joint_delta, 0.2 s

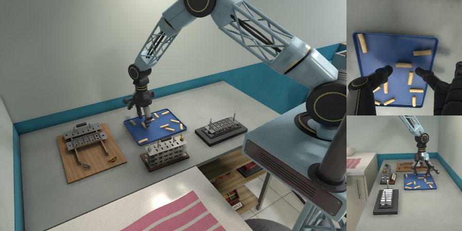R joints -22 57 -3 85 3 38 24, 769 268 871, 0 -1 -100, 100 -8 0, 58, tips 0 -42 175, 30 125 157, 0 39 178, -30 125 157. Torso joints 608. Base. Camera -162 745 1590, 67 -49 -56, -58 -82 1

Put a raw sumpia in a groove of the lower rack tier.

R498510498493499501502499t500500500i500500500m500500500r500501500 B500500500
